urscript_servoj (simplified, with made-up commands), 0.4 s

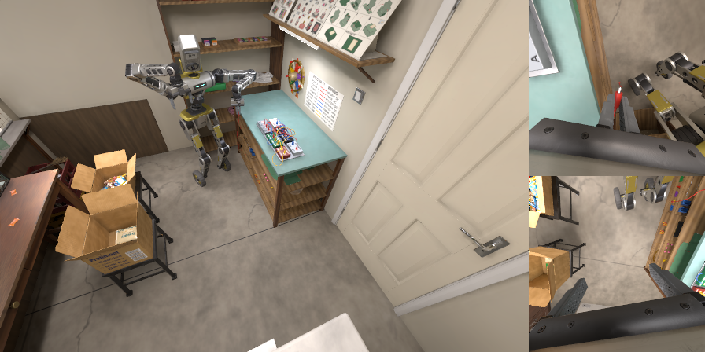R joints -15 135 39 98 -45 97 -147, 370 -283 1219, 0 0 -100, 0 100 0, 110. L joints 71 71 -81 142 -102 87 26, 282 225 921, 4 -3 -100, -71 -71 0, 11. Torso joints 417. Base. Camera 1604 -788 1882, -47 49 -73, 70 71 2
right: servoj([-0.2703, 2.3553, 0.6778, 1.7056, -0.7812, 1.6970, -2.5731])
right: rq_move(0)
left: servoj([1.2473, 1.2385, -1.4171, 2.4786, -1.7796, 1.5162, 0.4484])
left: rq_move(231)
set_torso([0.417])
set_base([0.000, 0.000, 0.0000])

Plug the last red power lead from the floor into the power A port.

left: rq_move(255)
set_base([0.000, 0.000, -0.0003])
